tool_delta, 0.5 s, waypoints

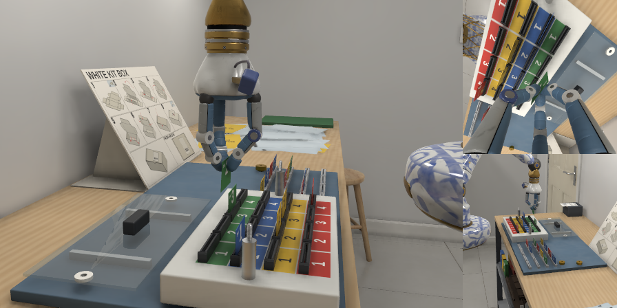R -5 144 614, 0 100 0, -98 0 22, 0, tips 0 -7 147, 6 5 146, -6 4 146. Base. Camera 298, 0 21 98, 100 -2 0

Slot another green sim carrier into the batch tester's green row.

R517503541499501500500t500511494i490490493m510491492 B500500500
